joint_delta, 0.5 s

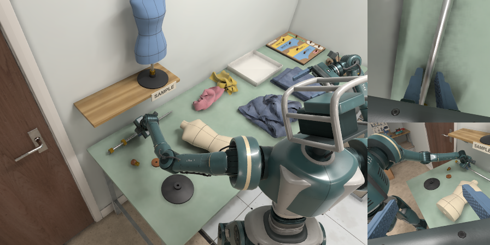R joints 70 37 -33 99 -49 89 -40, 389 -85 492, -31 87 -40, 94 35 3, 110. L joints 29 48 -14 52 -149 57 -58, 518 645 36, 34 39 -86, -61 -60 -52, 22. Torso joints 461. Base. Camera -475 447 1201, 68 -3 -74, -1 -100 4

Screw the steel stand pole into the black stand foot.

R499500500500500500500500 L538494455429526452480500 B500500500
